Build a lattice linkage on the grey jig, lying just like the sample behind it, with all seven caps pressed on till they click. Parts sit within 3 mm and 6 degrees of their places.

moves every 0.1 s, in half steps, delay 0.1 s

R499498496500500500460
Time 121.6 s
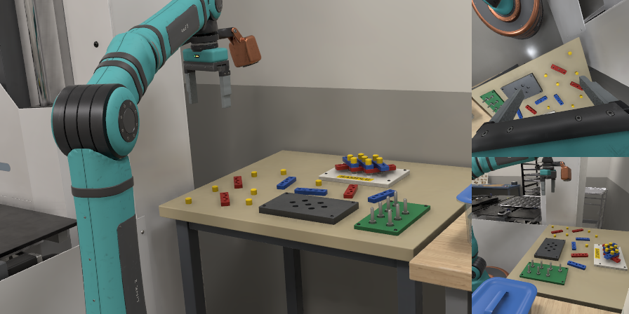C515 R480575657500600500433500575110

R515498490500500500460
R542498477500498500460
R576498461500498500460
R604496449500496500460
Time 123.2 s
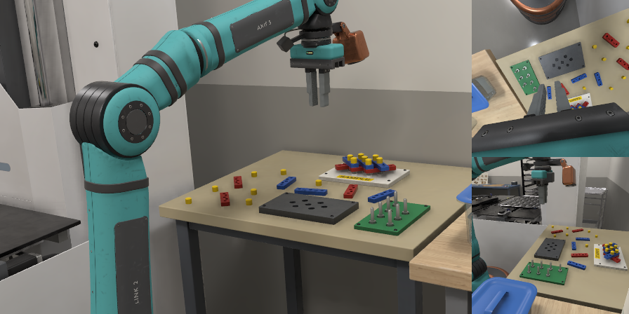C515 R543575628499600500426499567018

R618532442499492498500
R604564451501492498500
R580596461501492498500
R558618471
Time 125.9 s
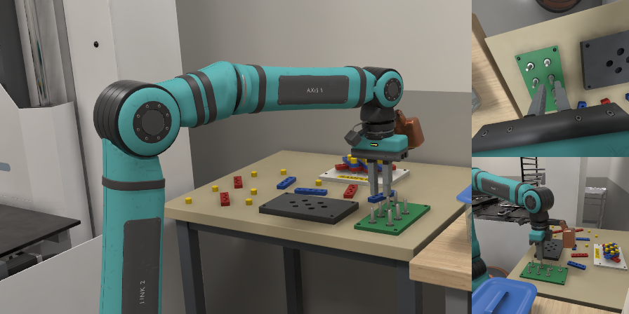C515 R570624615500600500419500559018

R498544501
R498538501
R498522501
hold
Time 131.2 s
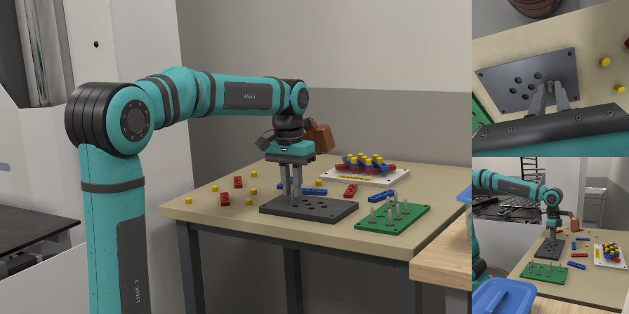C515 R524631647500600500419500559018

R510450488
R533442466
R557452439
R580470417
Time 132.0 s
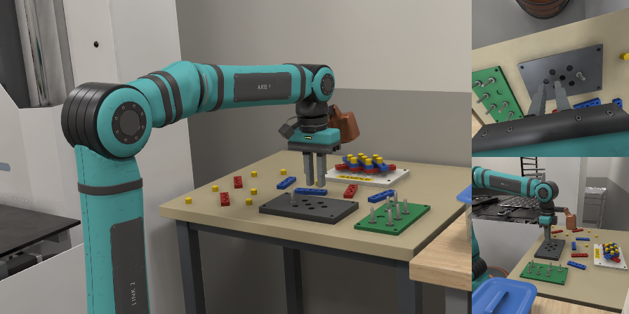C515 R539622633499600500419499559018

R593500402
R590504405
R586510410
R569518428
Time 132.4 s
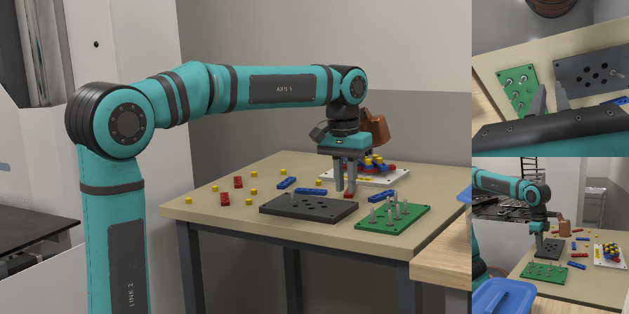C515 R554622618499600501419499559018

R551524446
R528520468
hold
R504504495
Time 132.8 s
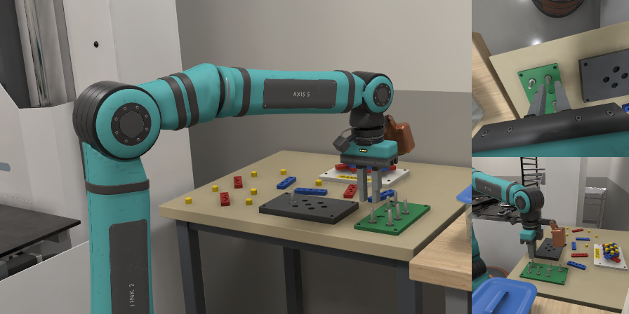C515 R564625608499600500419499559018

hold
hold
R498498499
hold
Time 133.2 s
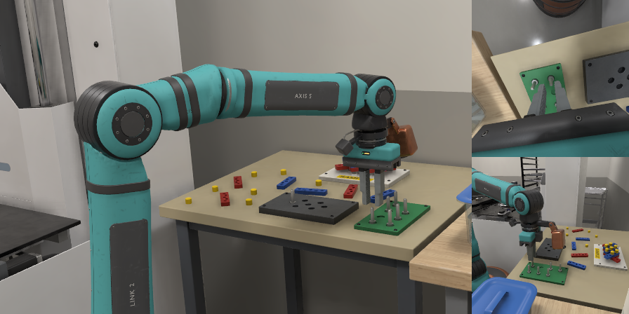C515 R564626608500600500419500559018

hold
R496496501
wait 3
R496498499
hold
hold
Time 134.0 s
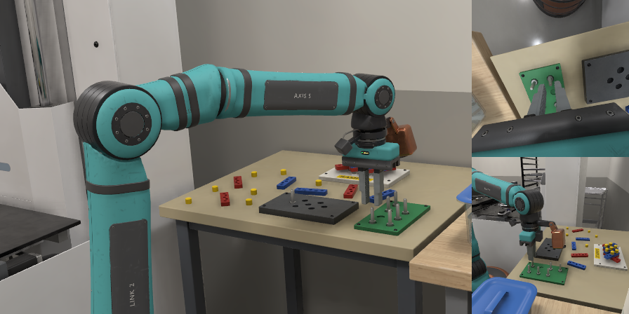C515 R564626608500600500419500559018

R498510499
R498522499
R498530499
R498530499
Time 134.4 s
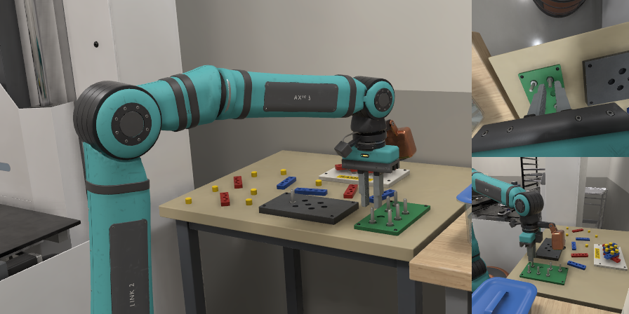C515 R564628608500600500419500559018

R498520499
hold
hold
R498498499501500498482
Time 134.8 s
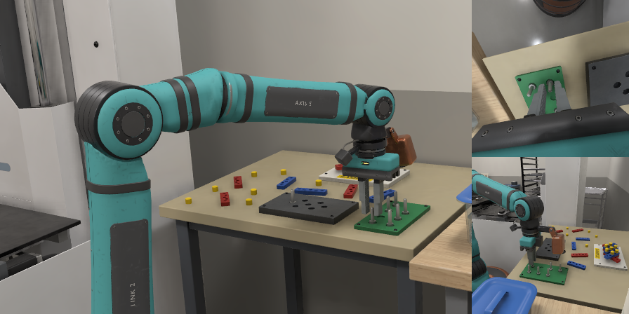C515 R564631608500600500419500559018

hold
hold
hold
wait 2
R498470499
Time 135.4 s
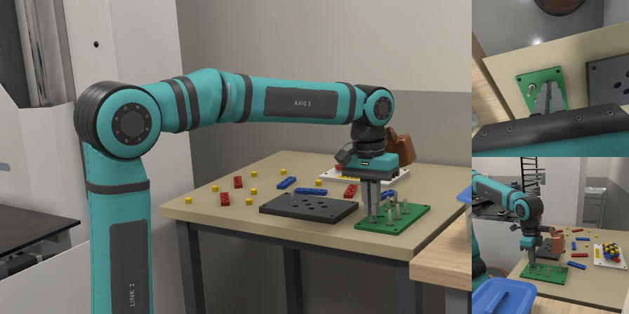C515 R564631608500600500419500559006

R493440504
R473418521
R447416541
R422436563
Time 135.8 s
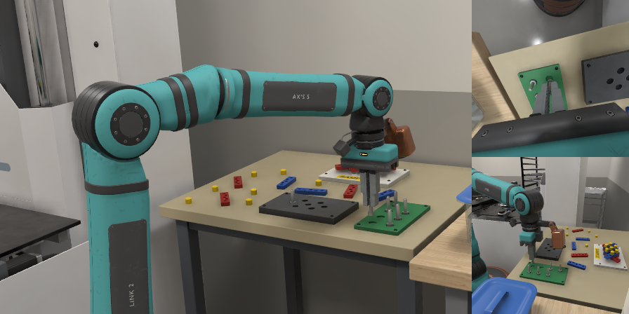C515 R563625609500600500419500559006

R405458577
R395478584
R392490587
R389498589
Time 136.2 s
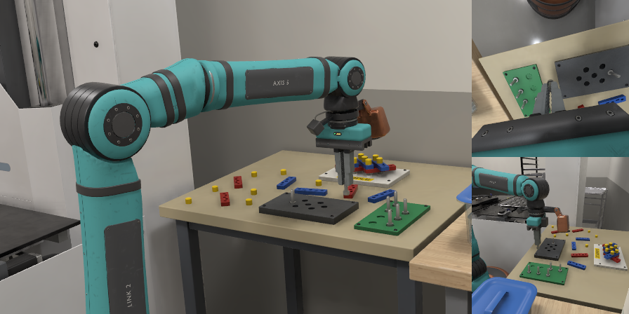C515 R550617620501600500419501559006

R392506587
R397522583
R411540572
R438554549
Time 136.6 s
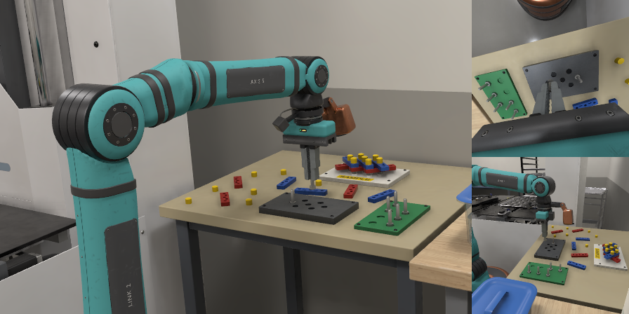C515 R533617634501600500419501559006

R465558527
R485544508
hold
hold
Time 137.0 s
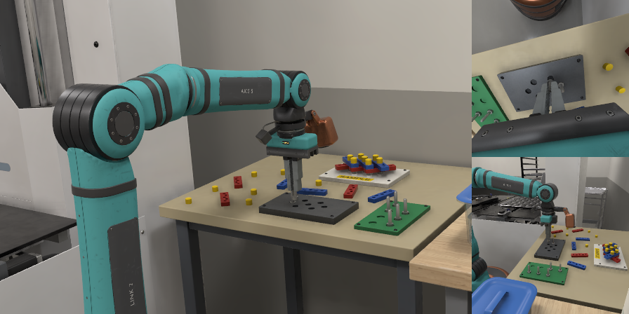C515 R525626640500600500419500559006

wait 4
R501498498
hold
R501500498
hold
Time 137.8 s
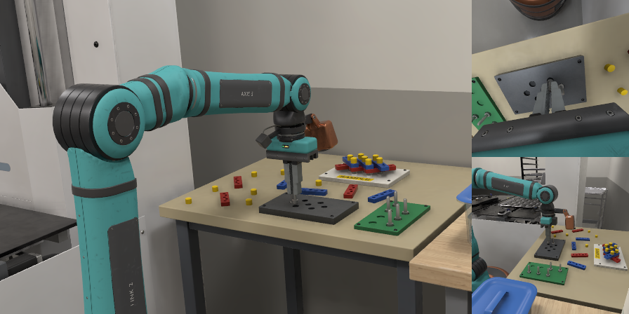C515 R525627640500600500419500559006

R501498498
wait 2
R499504498
R499510498
R499516498
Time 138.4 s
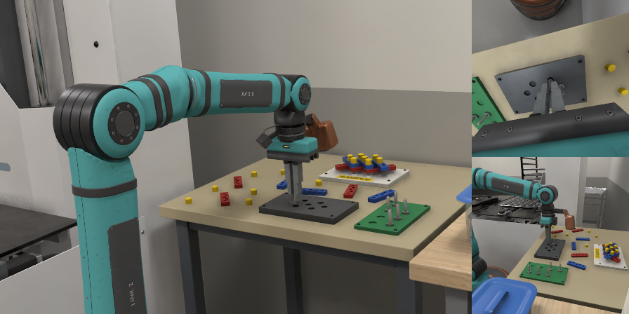C515 R525627640500600500419500559006

R499518498
hold
hold
R500502500
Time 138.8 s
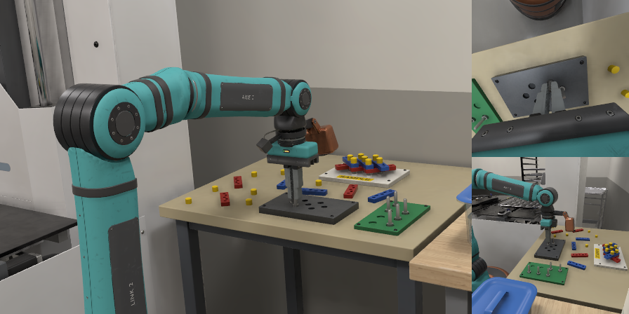C515 R525630640500600500419500559006

hold
hold
hold
R499498498500500500512
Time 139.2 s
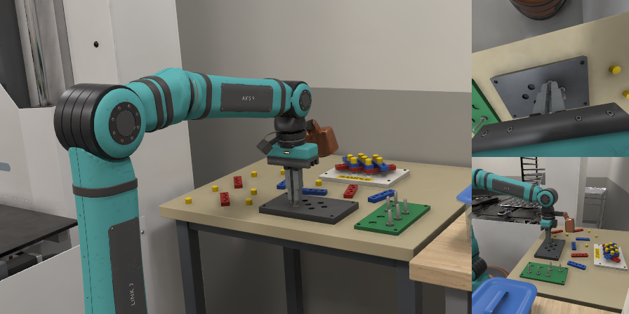C515 R525631640500600500419500559006

hold
hold
hold
R501492498
R507470496
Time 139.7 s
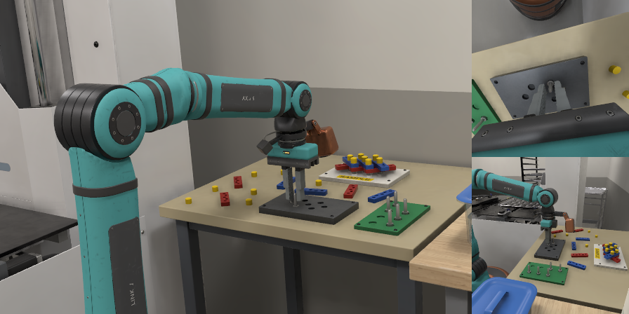C515 R525631640500600500419500559018

R521446492
R556442481
R594452469
R624474459
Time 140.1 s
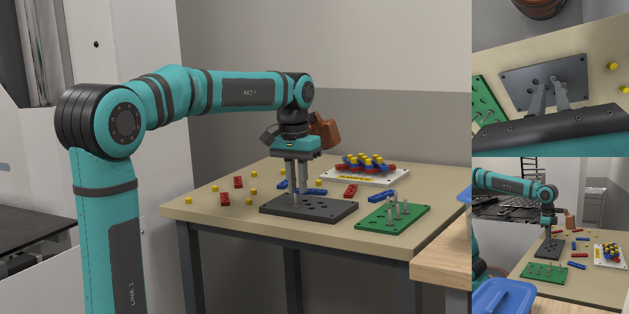C515 R528625639500600500419500559018

R638488454
R641494451
R641498451
R639502452
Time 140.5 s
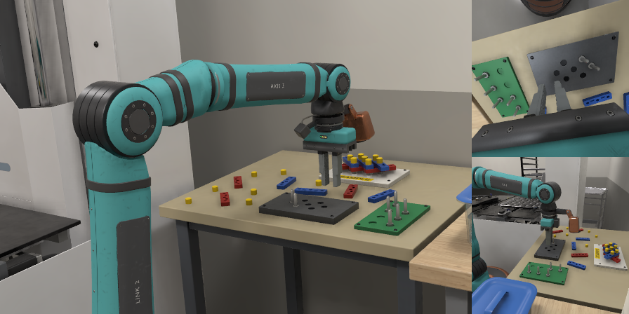C515 R548622633500600500419500559018

R634508455
R610516463
R581524471
R547520482
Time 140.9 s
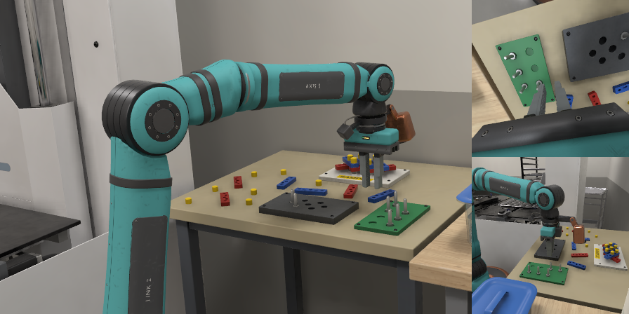C515 R570623626499600500419499559018

hold
R507504496
hold
hold
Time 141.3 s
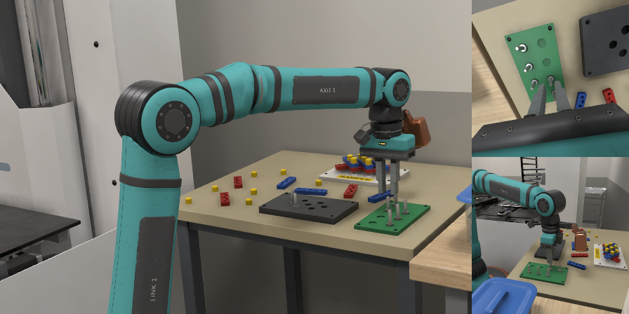C515 R576626624500600500419500559018

hold
hold
hold
R496498501
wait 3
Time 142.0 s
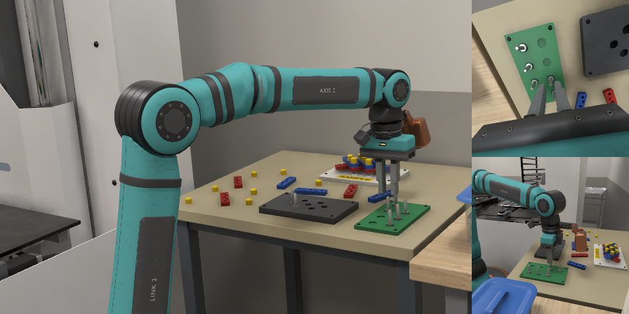C515 R576626624500600500419500559018

hold
R498510499
R498520499
R498528499
R498528499
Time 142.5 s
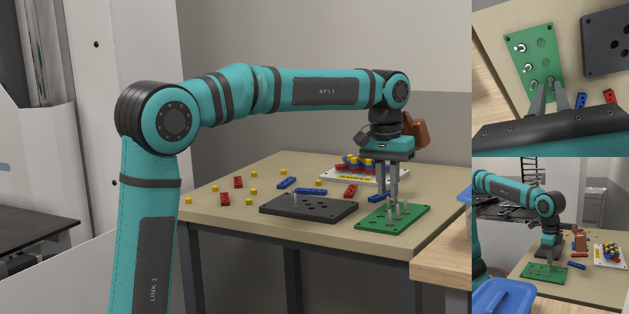C515 R576627624500600500419500559018

R498518499
hold
hold
R496498499500500500482
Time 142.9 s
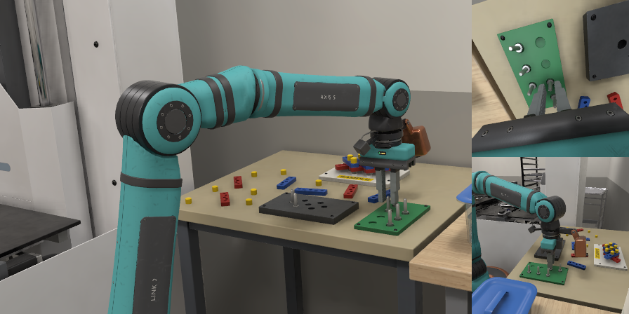C515 R576631624500600500419500559018

hold
R498498499
hold
hold
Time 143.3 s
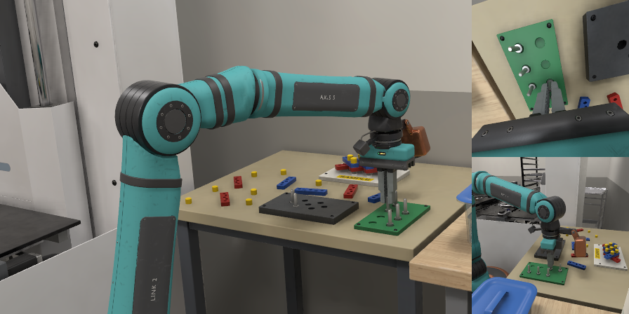C515 R576631624500600500419500559006

hold
R496470499
R491442502
R468418516
R441414531
